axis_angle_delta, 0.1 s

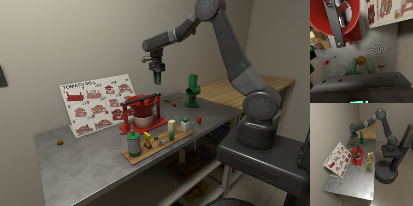R 640 -16 223, 1 0 -100, 98 -20 1, 28. Base. Camera -53 730 475, 65 -67 -36, -73 -68 -4

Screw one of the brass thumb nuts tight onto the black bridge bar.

position: -0.4 5.0 1.3; rotation: 0.05 0.06 1.00 1.2; gripper: 0.0
